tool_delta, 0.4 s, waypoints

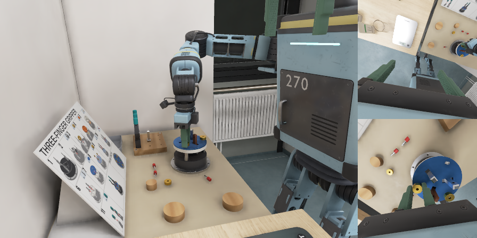R 12 357 763, 0 100 0, 28 0 96, 24. L 205 -7 450, 0 100 0, -29 0 96, 110. Base. Camera 473, -1 33 94, 100 4 0

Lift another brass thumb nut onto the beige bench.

R500500498500500394494 L500500500
